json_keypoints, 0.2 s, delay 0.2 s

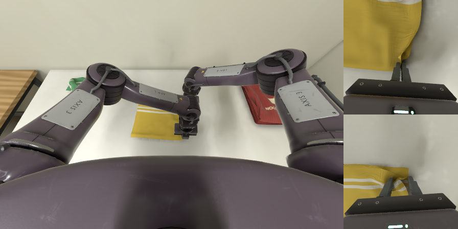R 521 -88 820, 0 5 -100, -4 -100 -5, 42. L 354 -69 817, 0 0 -100, -4 -100 0, 4. Base. Head 0 62. Camera 121 -1 1513, 47 0 -88, 0 -100 0
{"right": {"points": [521.0, -94.0, 939.5, 522.6, -56.8, 821.2, 520.2, -119.1, 818.0]}, "left": {"points": [353.3, -69.3, 937.2, 353.0, -80.8, 817.2, 354.0, -57.0, 817.2]}, "base": [0.0, 0.0, 0.000], "head": [0.001, 1.081]}

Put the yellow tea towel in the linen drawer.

{"right": {"points": [521.6, -87.6, 939.7, 522.5, -68.3, 820.5, 521.5, -94.8, 819.2]}, "left": {"points": [353.3, -69.2, 937.1, 353.1, -81.9, 817.1, 354.1, -55.7, 817.2]}, "base": [0.0, -0.2, 0.000]}
